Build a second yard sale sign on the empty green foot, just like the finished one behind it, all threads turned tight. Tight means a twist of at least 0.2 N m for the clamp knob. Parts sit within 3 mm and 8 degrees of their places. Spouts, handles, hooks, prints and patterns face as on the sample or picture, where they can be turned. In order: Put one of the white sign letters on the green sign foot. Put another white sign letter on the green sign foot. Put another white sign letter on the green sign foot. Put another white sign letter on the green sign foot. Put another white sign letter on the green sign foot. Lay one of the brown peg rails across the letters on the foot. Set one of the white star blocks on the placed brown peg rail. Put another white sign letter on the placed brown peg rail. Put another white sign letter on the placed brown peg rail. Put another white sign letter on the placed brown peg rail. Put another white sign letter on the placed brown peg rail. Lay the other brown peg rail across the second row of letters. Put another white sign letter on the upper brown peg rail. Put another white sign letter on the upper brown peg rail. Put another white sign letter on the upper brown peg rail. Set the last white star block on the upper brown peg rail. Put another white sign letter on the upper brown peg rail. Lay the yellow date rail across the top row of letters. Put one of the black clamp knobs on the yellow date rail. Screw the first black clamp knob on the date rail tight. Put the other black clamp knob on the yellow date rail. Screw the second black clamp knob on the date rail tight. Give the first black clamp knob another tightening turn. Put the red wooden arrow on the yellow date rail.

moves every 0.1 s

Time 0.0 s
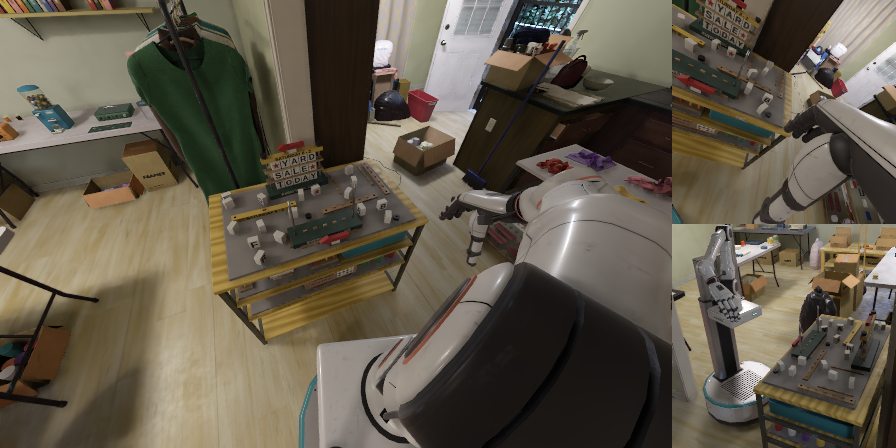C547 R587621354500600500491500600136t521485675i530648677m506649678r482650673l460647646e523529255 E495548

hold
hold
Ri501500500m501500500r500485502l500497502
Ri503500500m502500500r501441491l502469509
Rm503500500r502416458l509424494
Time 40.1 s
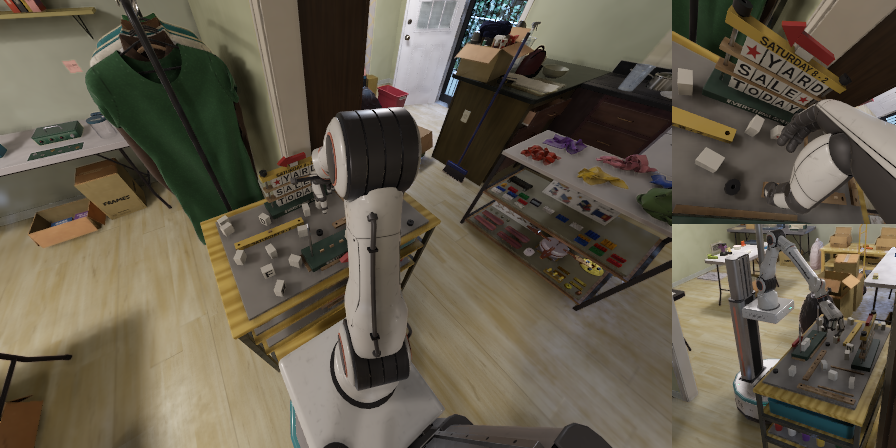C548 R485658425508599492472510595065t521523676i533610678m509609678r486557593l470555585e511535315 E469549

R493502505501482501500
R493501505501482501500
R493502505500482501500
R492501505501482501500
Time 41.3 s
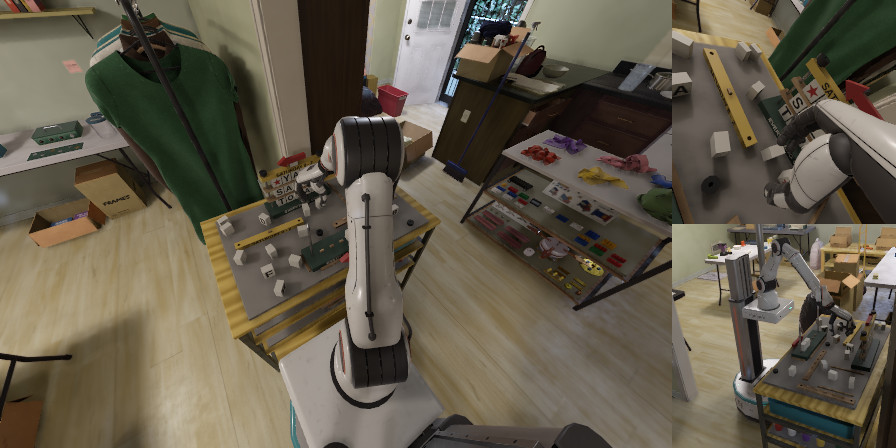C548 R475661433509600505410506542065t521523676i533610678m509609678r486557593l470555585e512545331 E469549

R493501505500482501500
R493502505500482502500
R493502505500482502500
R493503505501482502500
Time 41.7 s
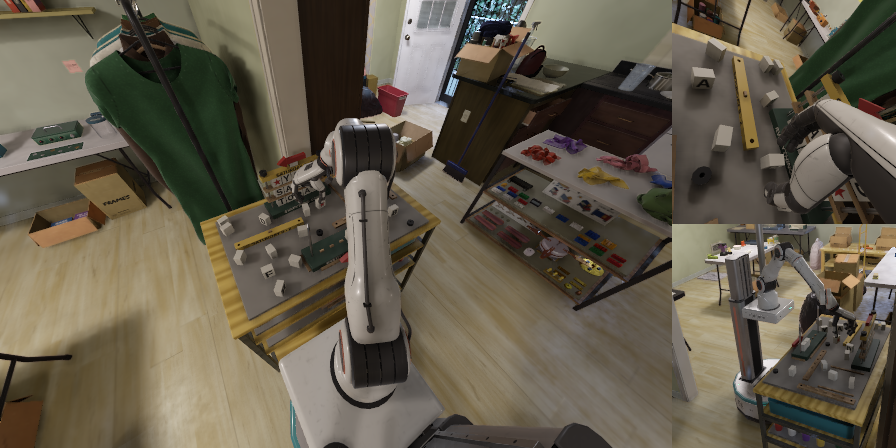C548 R471662436505600507401504515065t521523676i533610678m509609678r486557593l470555585e511551338 E469549

R493503506501482502500
R494503506500482501500
R493503506500482501500
R493504506500482502500
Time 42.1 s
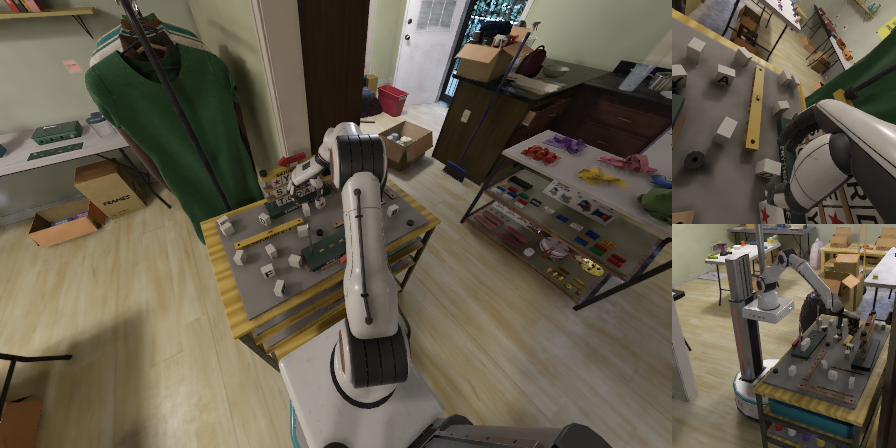C548 R468664438501600509401503487065t521523676i533610678m509609678r486557593l470555585e510559346 E469549

R494505506499483502500
R494507506499484502500
R495508505500488501500
R497508503500492501500
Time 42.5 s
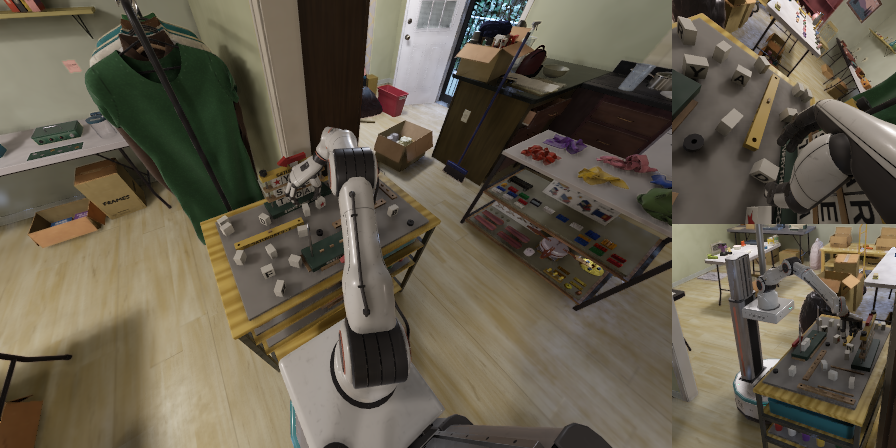C548 R465667441497600509406500466065t521523676i533610678m509609678r486557593l470555585e509570354 E469549

R499504501500496500500
R500501499500499500500
hold
hold
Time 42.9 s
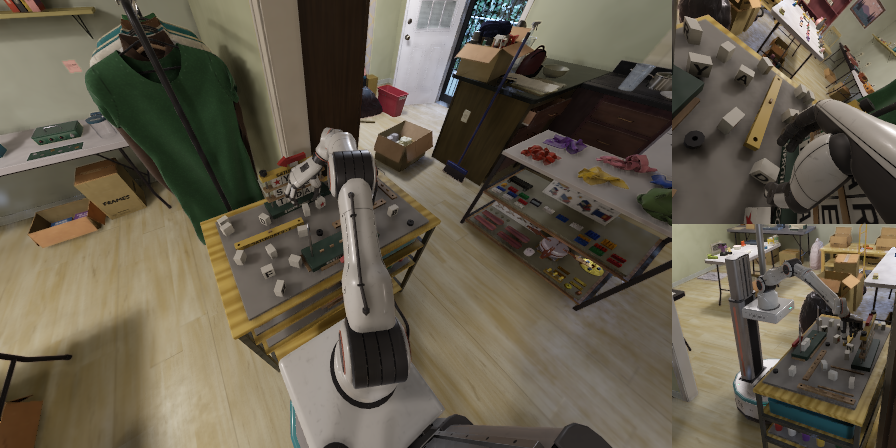C548 R465668441497600508407500464065t521523676i533610678m509609678r486557593l470555585e508573356 E469549

R499506500t500503500i500497500m500497500
R498515501t500508500i500491500m500491500
R498524501t500512500i500488500m500488500
R499528501501501500500t500511500i500488500m500488500
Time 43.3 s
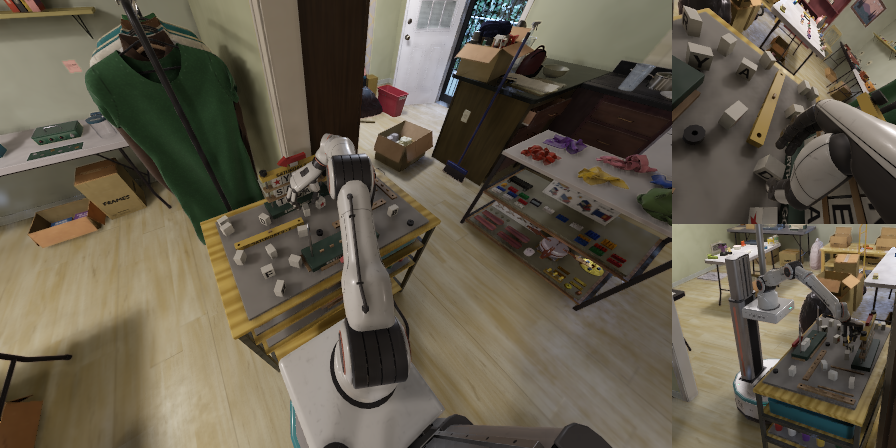C548 R464676442497600508407500464047t521532676i533600678m509600678r486557593l470555585e508576357 E469549

R499524501t500510500i500487500m500487500
R499516500t500509500i500487500m500487500
R500508500t500509500i500494500m500494500
Rt500506500
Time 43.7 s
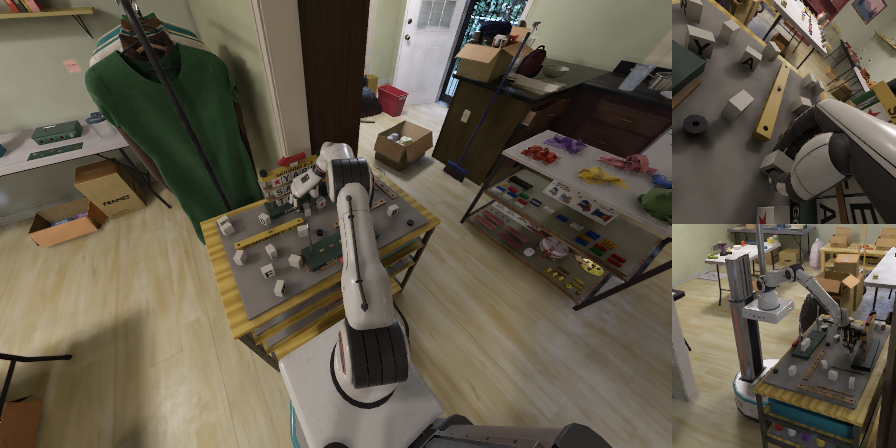C548 R464683443497600509406500465025t521542677i533588678m509588678r486557593l470555585e508580359 E469549

Rt500505498i500496498m499496498r500500499l500501499
Rt501513496i499490497m499490496r500500496l501500497
Rt502523492i498485495m499485494l501500496
Rm499488495r500500496l501501496
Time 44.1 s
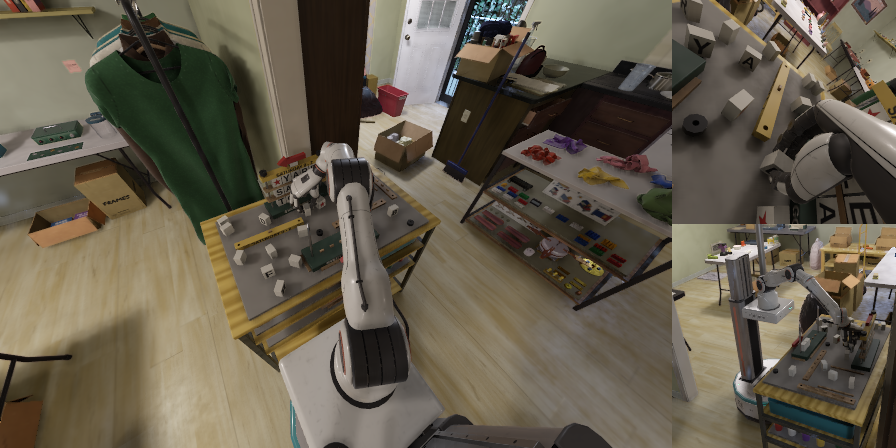C548 R464683443497600509406500465021t521543676i534586677m509585677r486557590l470555582e508580359 E469549

Rt502525492i498487496m499488495r500500496l501501496
Rr500500496l501501496
Rr500501496
Rr500501496l500501497
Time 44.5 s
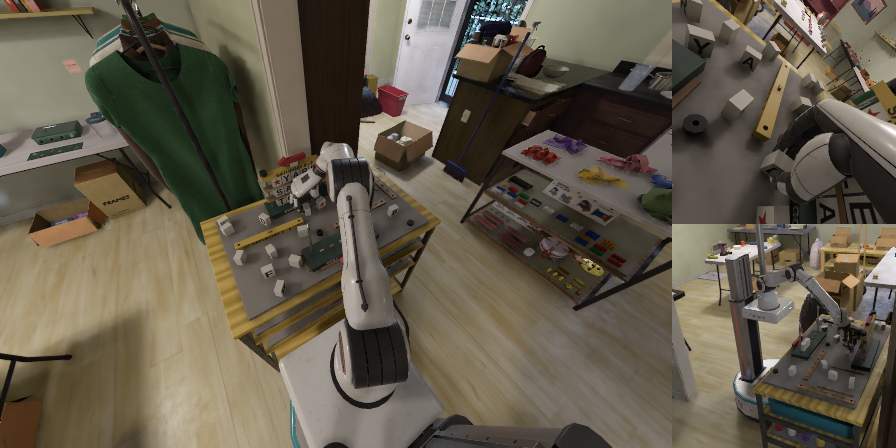C548 R464683443497600509406500465021t521543676i534586678m508585677r486557585l470557577e508580359 E469549

Rr500501496l500501497
R500497499
R501489498r499501497l500501497
R502480496500502500500
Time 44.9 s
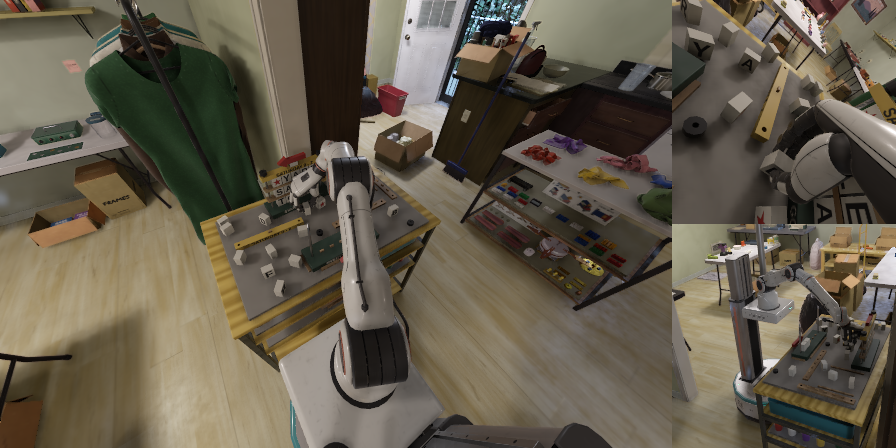C548 R464680442497600509406500465021t521543676i534586678m508585677r486558581l469558574e508579358 E469549

R506467492500505500500
R510459487500509500500r500502499l500501499
R515456481500514500500
R517460477500517500500
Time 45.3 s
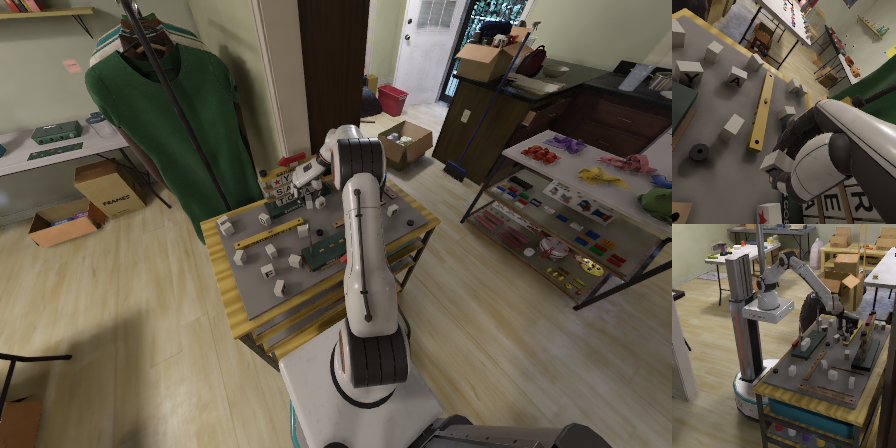C548 R469663436498599510402500481021t521543676i534586678m508585677r486560580l469559572e511562349 E469549

R518470476499517500500r499502499
R518479477499517500500
R518486477499518500500
R518490477500518500500
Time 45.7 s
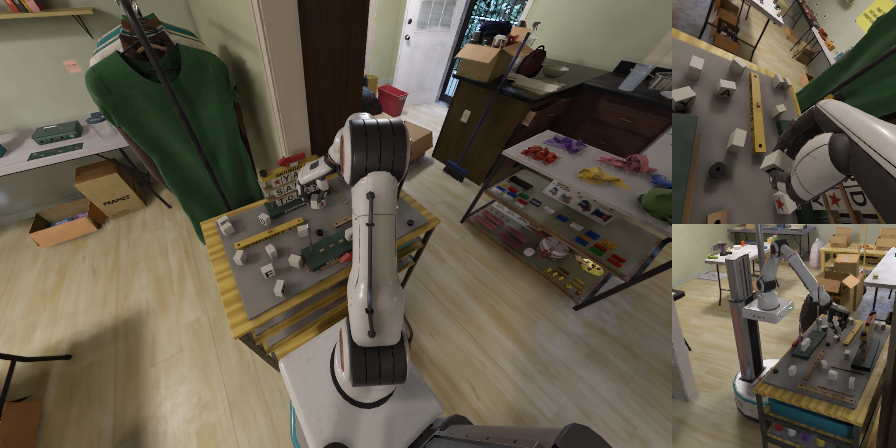C548 R476655428500600510400500505021t521543676i534586678m508585677r485561579l469559572e515546333 E469549

R519494478500517499500
R518496478499517499500
R518498478499518500500
R519498477500518500500
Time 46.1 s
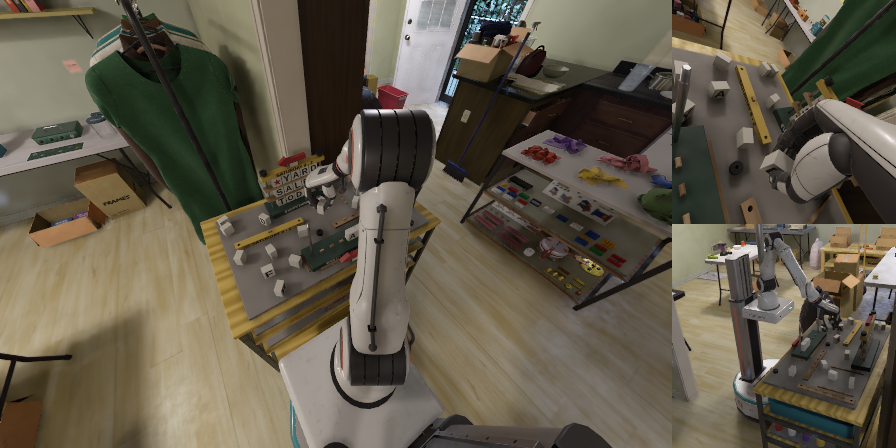C548 R484654418503600509405500532021t521543676i534586678m508585677r485561579l469559572e517537319 E469549

R518498477500518499500
R518499477500518499500
R518500477500518499500
R519501477500517499500
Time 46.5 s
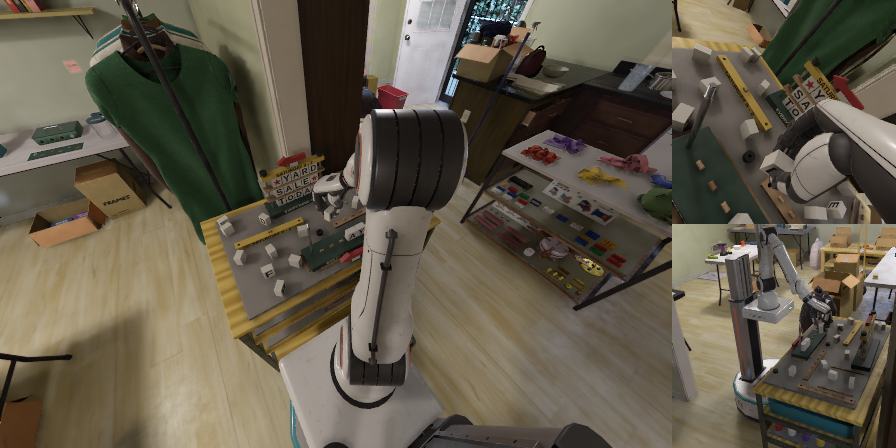C548 R494654408505600508420499560021t521543676i534586678m508585677r485561579l469559572e518531305 E469549

R519501477500517499500
R518503477500518499500
R517506478500517499500
R516510480500515499500
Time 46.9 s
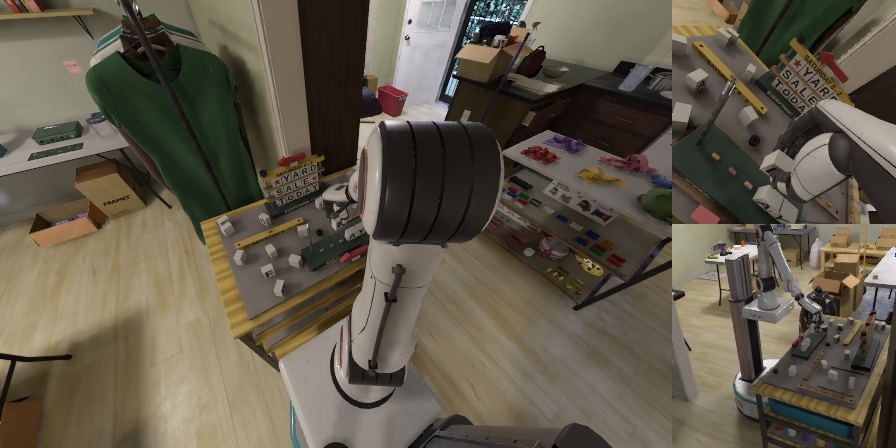C548 R500656399506600507436499577021t521543676i534586678m508585677r485561579l469559572e518529292 E469549

R513514485499511499500
R507515491499506499500
R503510497
R501504499500501499500
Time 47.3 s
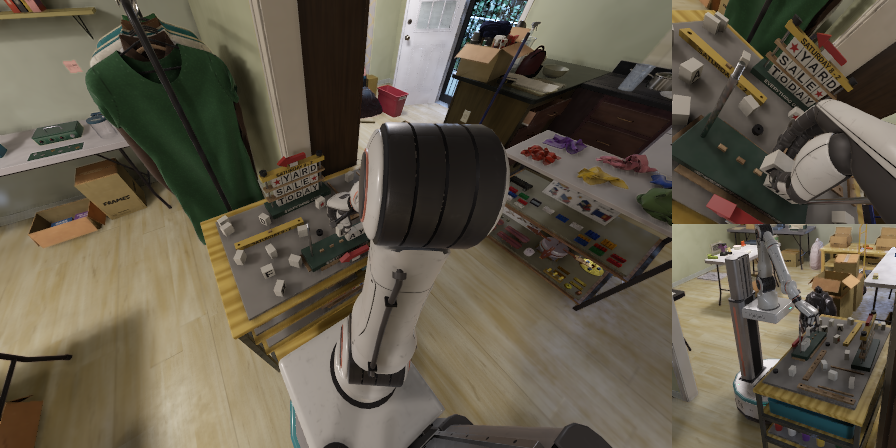C548 R505661395508600505446500584021t521543676i534586678m508585677r485561579l469559572e518528291 E469549

hold
R499499499
hold
hold
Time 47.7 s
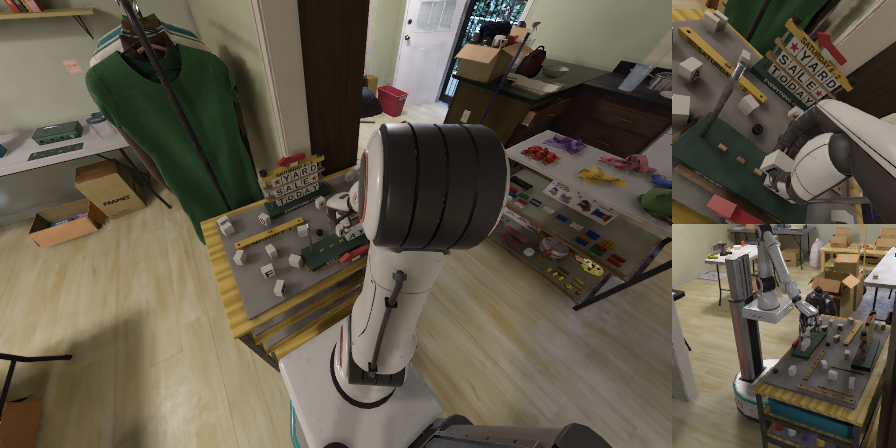C548 R504661395508600505446500584021t521543676i534586678m508585677r485561579l469559572e518528290 E469549

hold
hold
R500500500
hold
R499500500
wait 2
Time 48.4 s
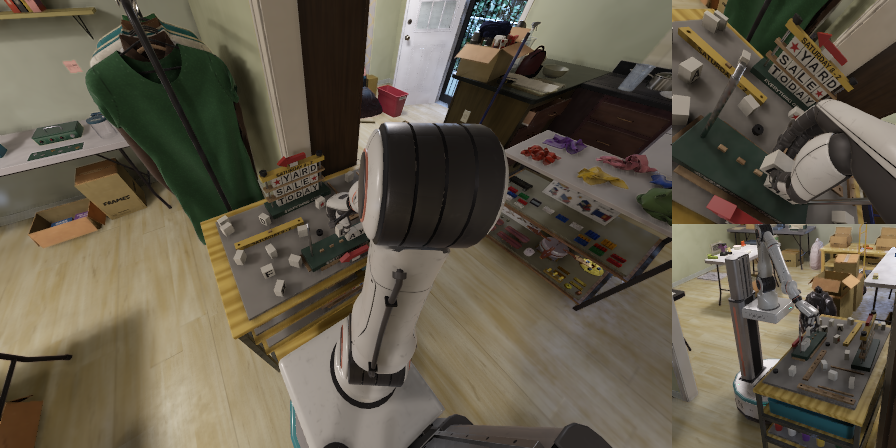C548 R504662395508600505446500584021t521543676i534586678m508585677r485561579l469559572e518528291 E469549

hold
R500501500
R500504500501500501500
R500512500
R500520500
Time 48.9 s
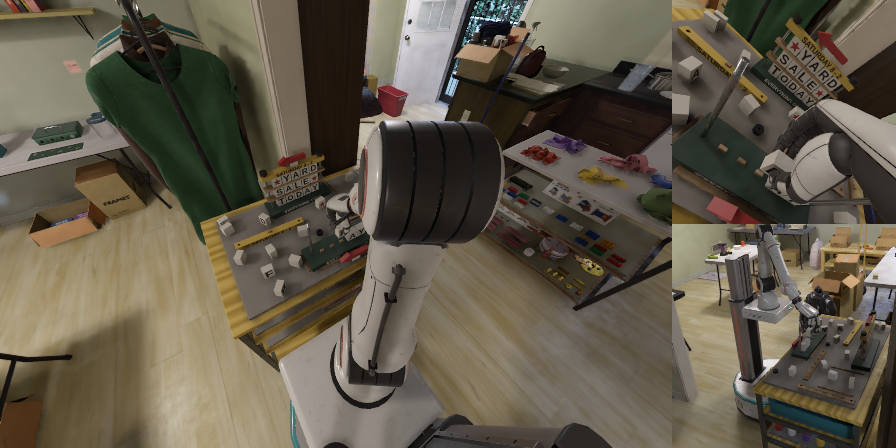C548 R504664395507600506446499584021t521543676i534586678m508585677r485561579l469559572e518529293 E469549

R500525499
R500523499
R501516499500501500500
R501509499
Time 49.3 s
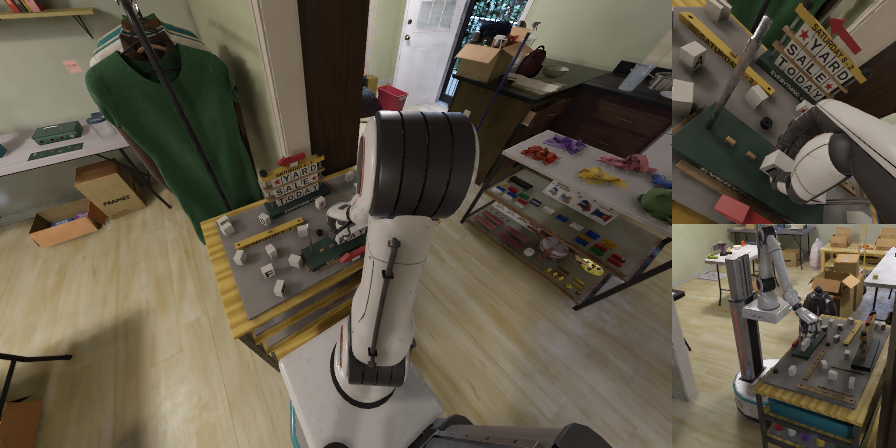C548 R504674395507600506447499585021t521543676i534586678m508585677r485561579l469559572e519530302 E469549

R500507499
R500507499
R500504499t502525492i497486495m500488495
hold
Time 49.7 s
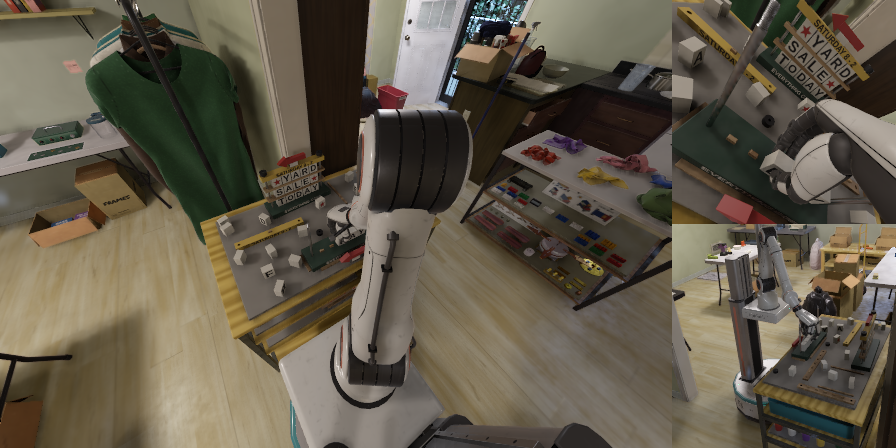C548 R504676396507600506447499585021t521543676i533585678m508585677r485561579l469559572e519531304 E469549

hold
Rt502519495i499490497m500491497
R500500499t501506498i500496499m500497499
Rt500499500i500501500m500501500
R500500499t500499500i500501500
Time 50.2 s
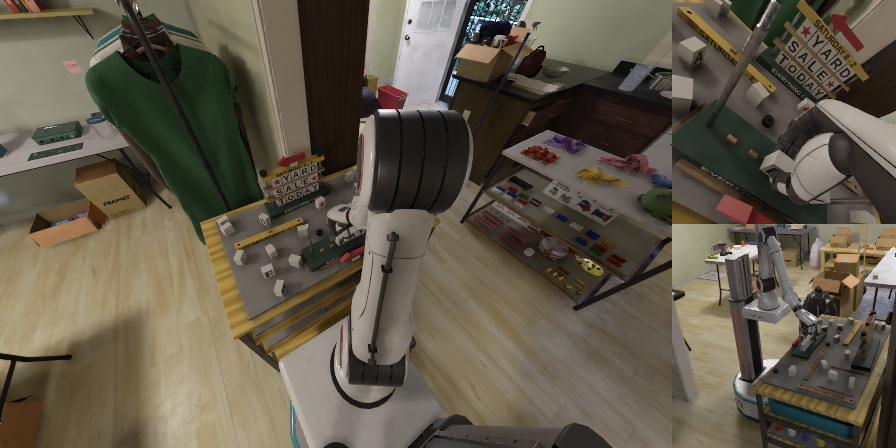C548 R504676396507600506447499585024t521541676i533587678m509587678r485561579l469559572e519531304 E469549

Rt500499500i500502500m500502500
Rt500498500i500502500m500502500
Rt500495500i500507500m500507500r500499502l500499502
Rt501495500i500507500m500508500l500500504
Rt501498500m500506500r500497508l500498505
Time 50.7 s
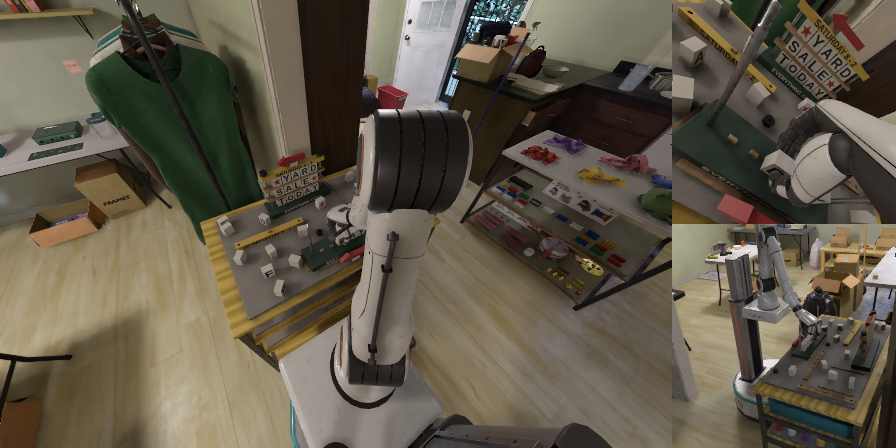C548 R504676395507600506447499585032t520538676i533591678m509591678r485560580l468559573e519531304 E469549

R500497499t501500500i500503500m500503500r500498506l502497508
R500489500t500495500i500507500m500507500r501496506
R500480500t500492500i500509500m500509500r501498505l501500504
R499474501499502500500l500500503
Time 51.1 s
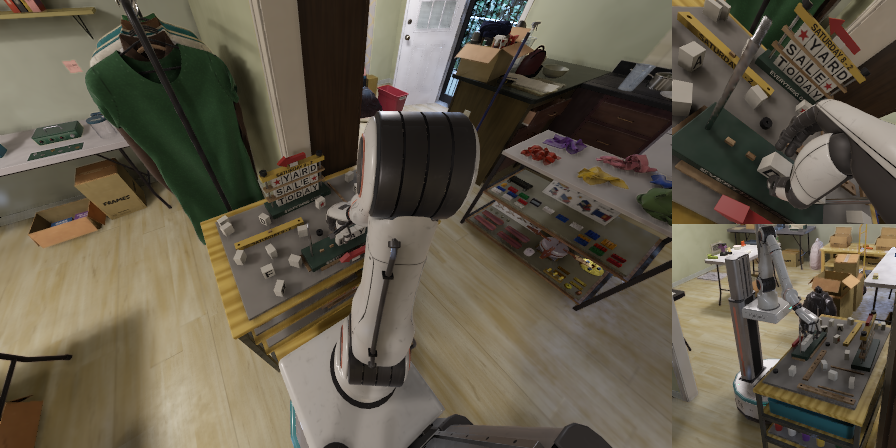C548 R504672395507600506447499585047t521533676i533601678m509601678r486556589l470556582e518530300 E469549

R497471500497503500500r500500503
R497471501497504501500r499501502
R496473501497505501500r499501502l501499501
R493477501496507501500r500501502
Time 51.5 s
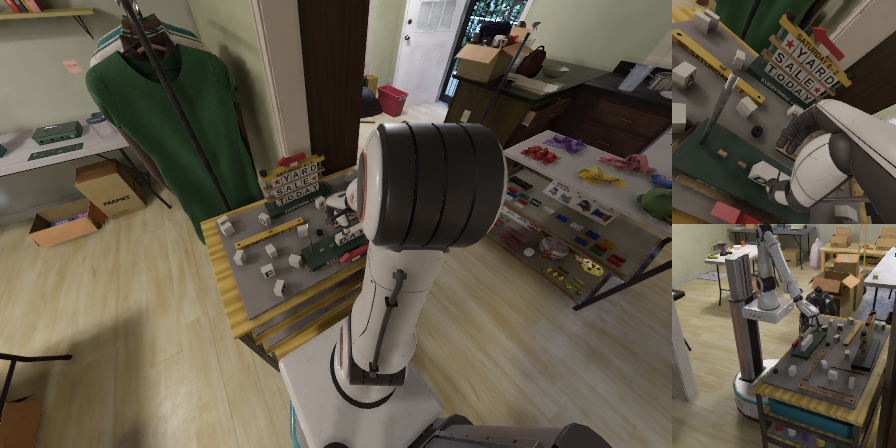C548 R502660395507600501452502588054t521529676i533604678m509605678r486556592l469556584e518528290 E469549

R492479502495508500500
R492480502495508500500
R489482503496509500500
R486487503496511500500
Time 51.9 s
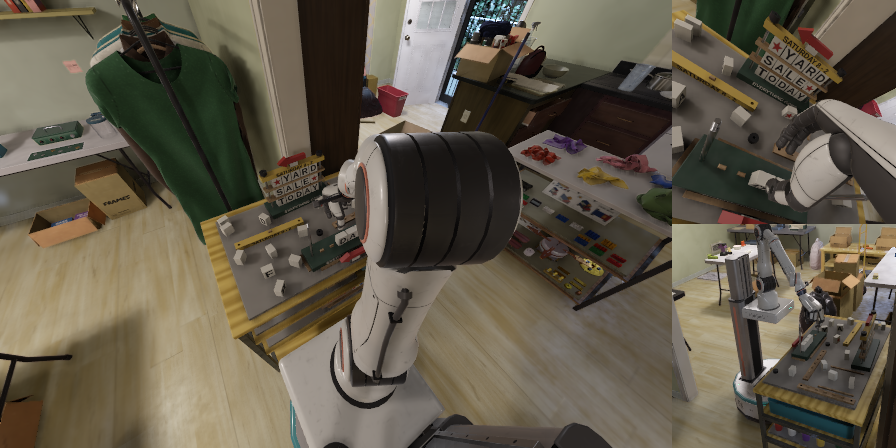C548 R498651396506600494464508593054t521529676i533604678m509605678r486557593l470555584e517528286 E469549

R484490504496511499500
R482493505496511498500
R480496506497512497500
R478498507498513497500
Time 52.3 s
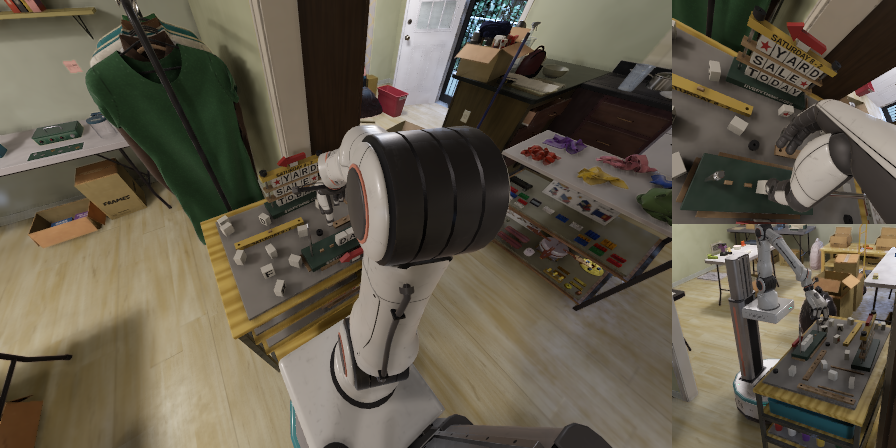C548 R491648397507599487481514597054t521529676i533604678m509605678r486557593l470555584e516528288 E469549

R474501508498514496500
R469504508498515495500
R465507509498516494500
R464508509498517494500
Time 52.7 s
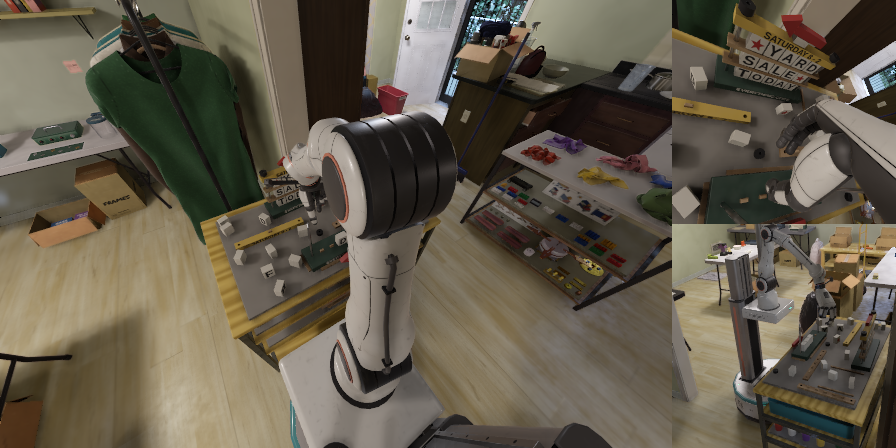C548 R478650401510598482505518598054t521529676i533604678m509605678r486557593l470555584e510530298 E469549

R462510508498517494500
R461511506499517494500
R460512503499517494500
R460513501499517494500
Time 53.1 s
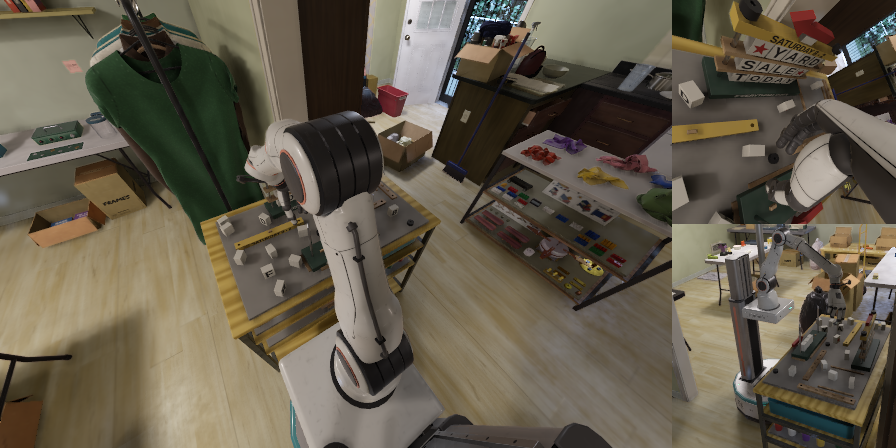C548 R461654404513596476533518593054t521529676i533604678m509605678r486557593l470555584e497536311 E469549

R460513499500517494500
R460513498500517494500
R459514496500517494500
R458515495500517494500
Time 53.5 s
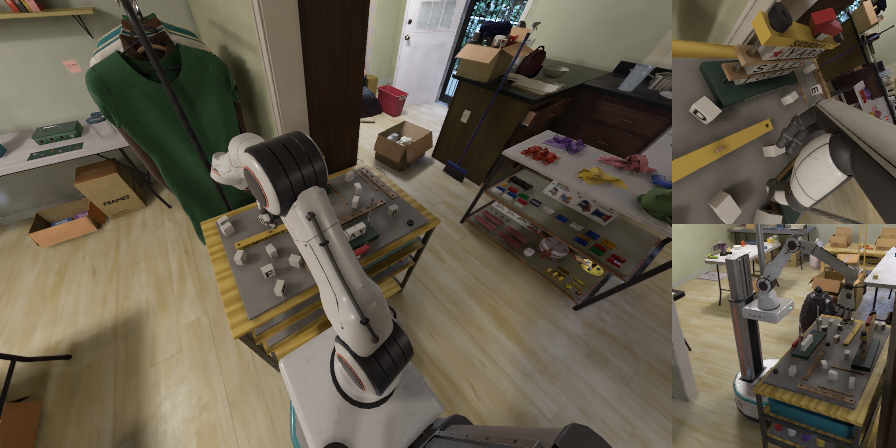C548 R443660403516595473558514580054t521529676i533604678m509605678r486557593l470555584e480549322 E469549

R458515495500516494500
R458514496499516494500
R463513497499514495500
R468512497499512496500
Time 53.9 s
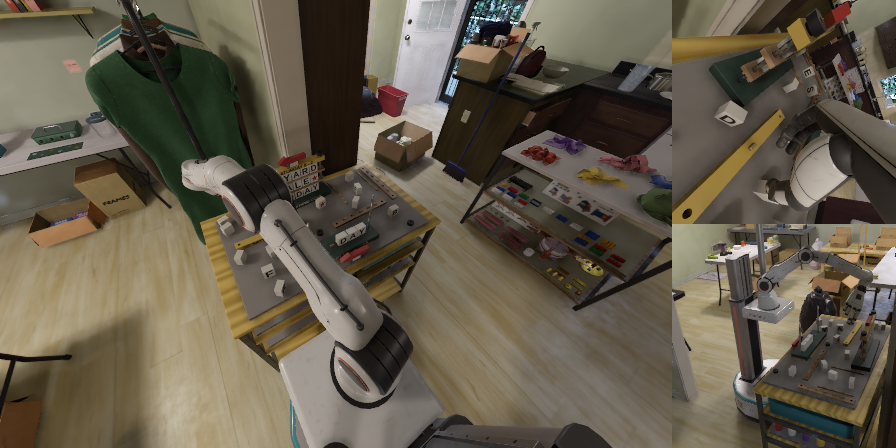C548 R425666401517593469577507563054t521529676i533604678m509605678r486557593l470555584e463569330 E469549

R472511498499511497500
R476509499498510497500
R481507500498508498500
R488505499499504500500
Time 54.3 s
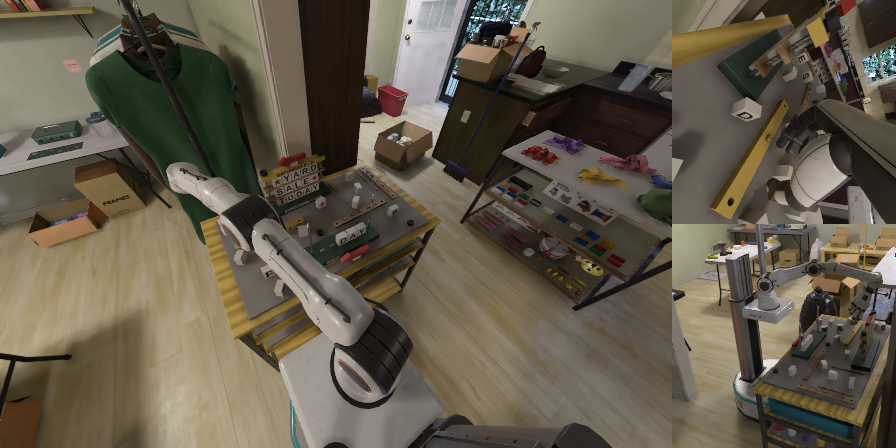C548 R413670400517592466586503550054t521528676i533604678m509605678r486557593l470555584e454592335 E469549

hold
hold
R502498501499500500500
hold
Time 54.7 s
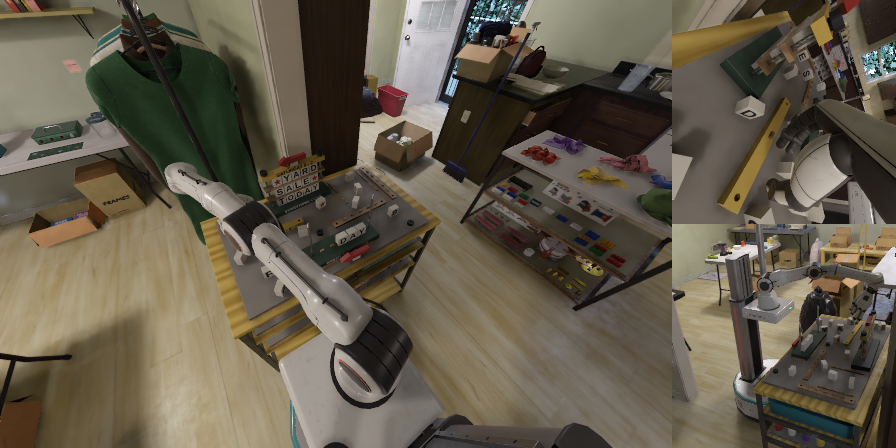C548 R412670400517592465587503550054t521528676i533604678m509605678r486557593l470555584e453595335 E469549

hold
hold
hold
R503499500
R504499499
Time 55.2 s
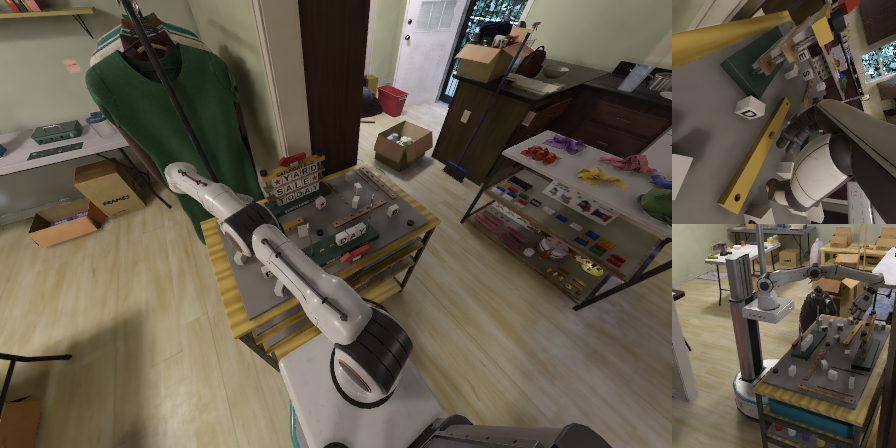C548 R412671400517592464587503550054t521528676i533604678m509605678r486557593l470555584e453596335 E469549

hold
R502498499
hold
hold
R499494504503499501500
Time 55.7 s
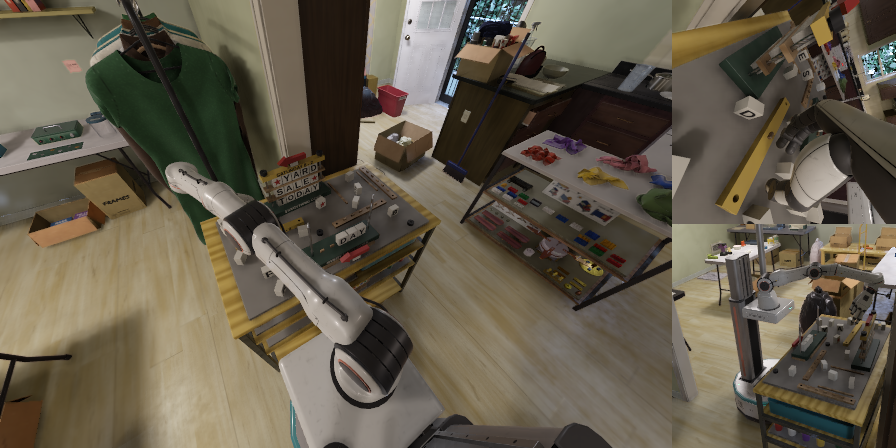C548 R412670400517592464587503550054t521528676i533604678m509605678r486557593l470555584e453594335 E469549

R496488509505497503500
R491486518509494505500
R486489527512493506500
R482495533514492506500
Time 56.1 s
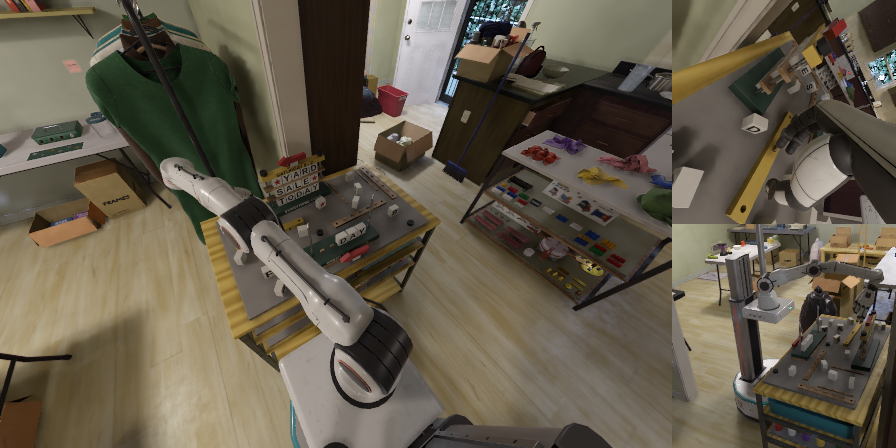C548 R408666408514596477583502556054t521528676i533604678m509605678r486557593l470555584e453591334 E469549

R478500538514491507500
R477506538514491508500
R480511536512492508500
R485512528510494506500
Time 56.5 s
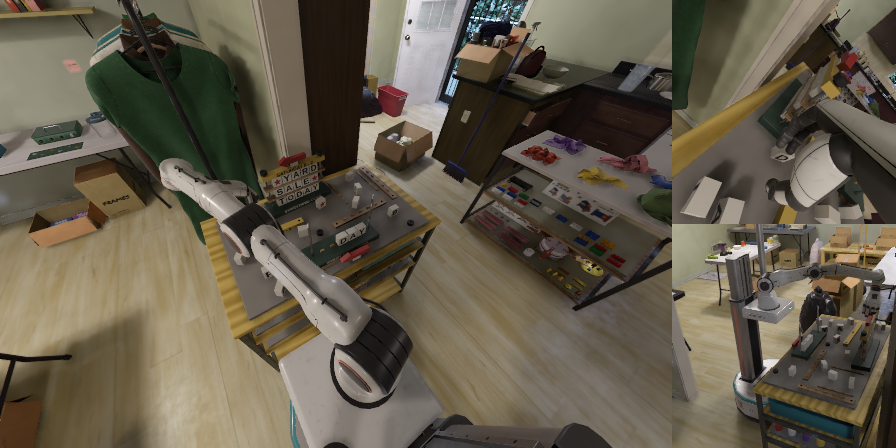C548 R398669425506600496574498567054t521528676i533604678m509605678r486557593l470555584e452597335 E469549

R491510519507496504500
R495505510504498503500
hold
hold
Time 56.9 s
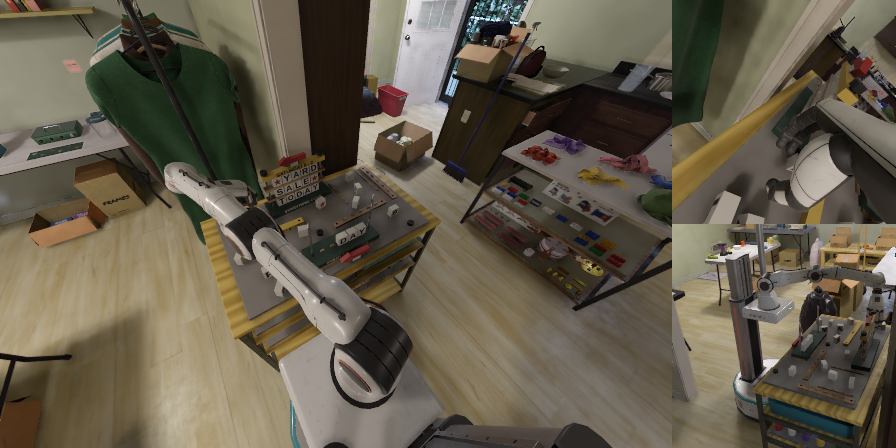C548 R395672430503600502572496569054t521528676i533604678m509605678r486557593l470555584e452600336 E469549

hold
R503493494501502501500t500496500i500504500m500503500
R504486488501505501500t500495500i500505500m500505500
R505481477501509501500
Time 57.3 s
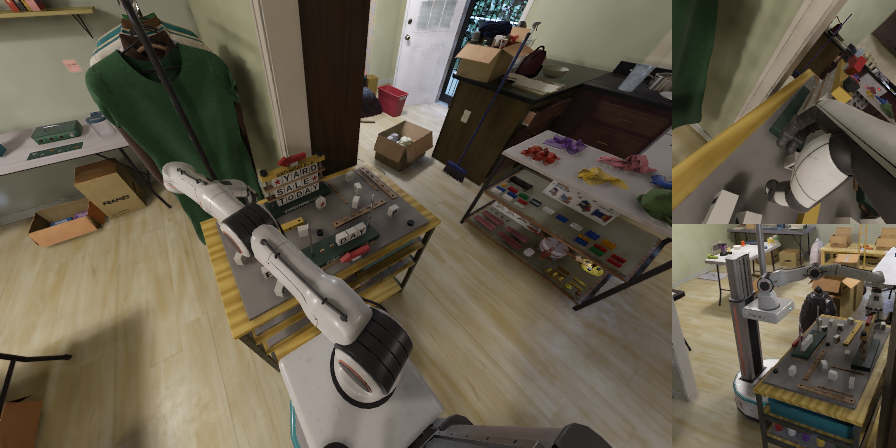C548 R396669428502600504575496567060t521526676i533607678m509607678r486557593l470555584e452594334 E469549

R507483467500513501500
R508486462500516501500t500499501
R508489460500517501500
R509493459500517500500
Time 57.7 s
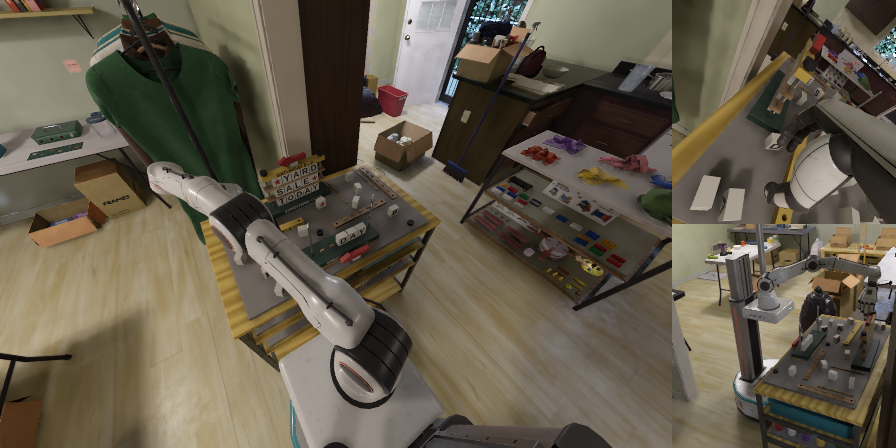C548 R398663413500600505588498548065t521523677i533609678m509609678r486557593l470555584e453582328 E469549

R509495459500517500500
R509498459500518501500
R508499461501517501500
R508501459500517500500
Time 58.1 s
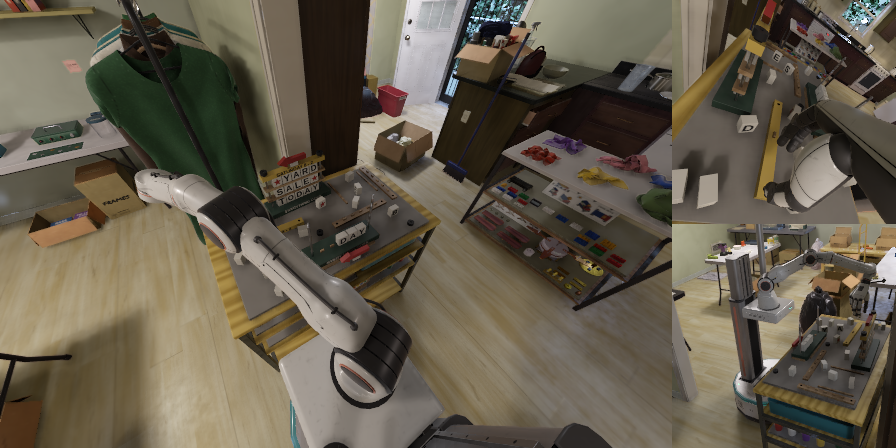C548 R401662396499600507597499524064t521523677i533609678m509610678r486557593l470555584e454573322 E469549

R508502459500517500500
R508505461500517500500
R508508465500515500500
R506511475500511500500
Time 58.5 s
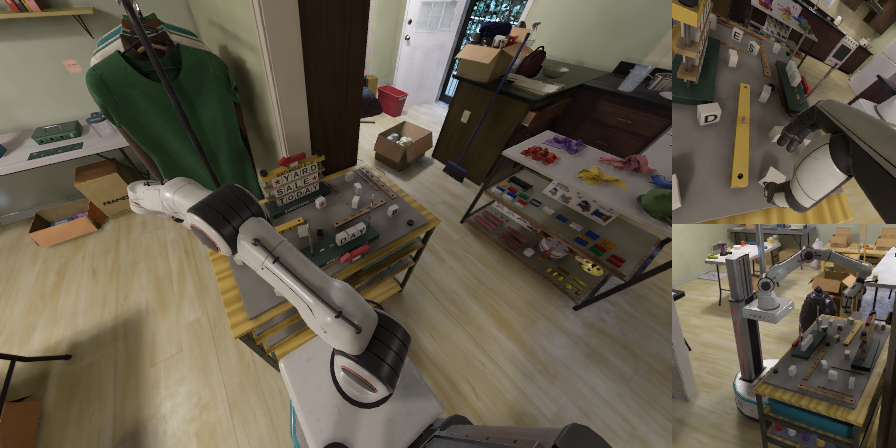C548 R404664381500600509600500502064t521523677i533609678m509610678r486557593l470555584e454568318 E469549

R504513485499507500500
R503508494499503500500
hold
hold
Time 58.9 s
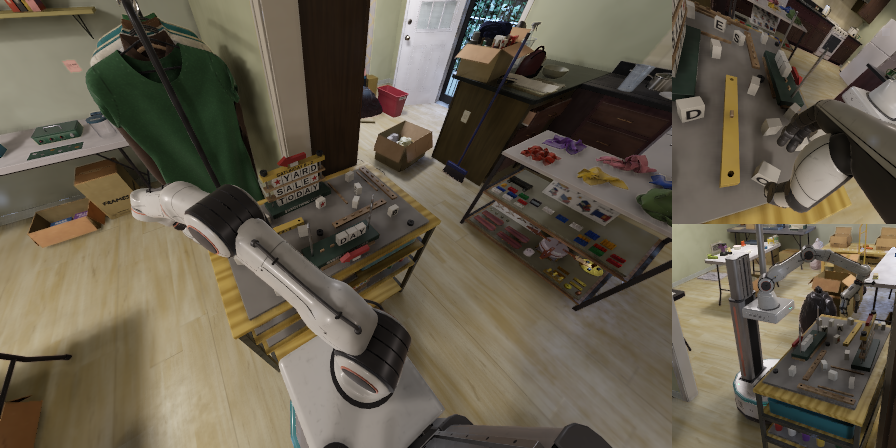C548 R405668376501600510600500494064t521523677i533609678m509610678r486557593l470555584e454569317 E469549

hold
R501507499500501500500t500504500i500498500m500497500
R500516498500502501500t500509500i500492500m500492500
R500524499t500513500i500488500m500488500
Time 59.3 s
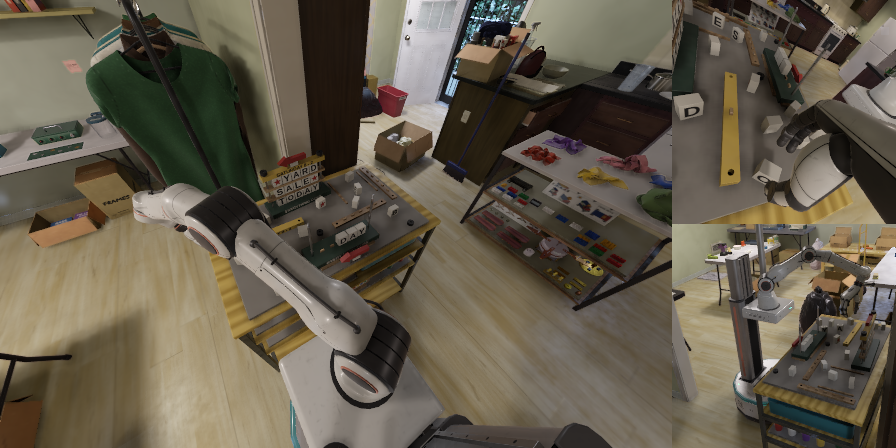C548 R404672375500600509600500492058t521527677i533607678m509606678r486557593l470555584e453570318 E469549

R501527500500501501500t500512500i500489500m500488500
R502525500t500511500i500489500m500488500
R501517501t500511500i500489500m500488500
R501508501t500500499i500499500m500499500
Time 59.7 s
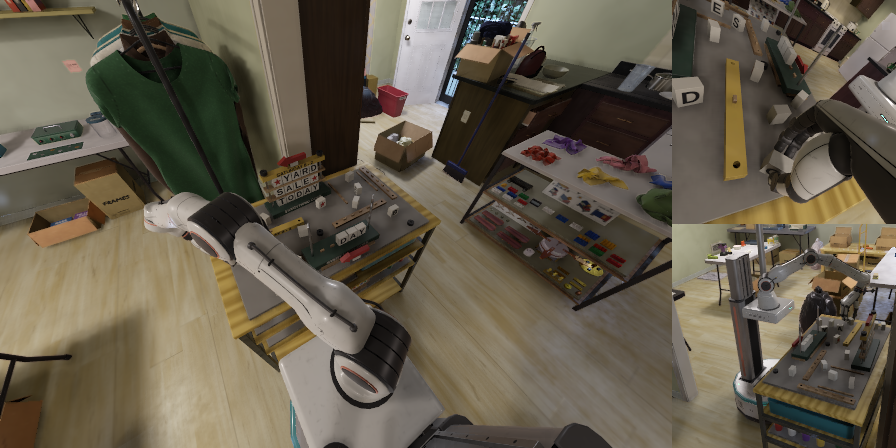C548 R404682376500600509600501491029t521541677i533592678m509591678r486557593l470555584e451575320 E469549

Rt501507498i500497499m500496499r499500499l500500499
Rt502517495i499493498m499493497r500500496l500501497
Rt503528492i499486497m499486495l501501496
Rt502525492i498487496r500500496l501501496
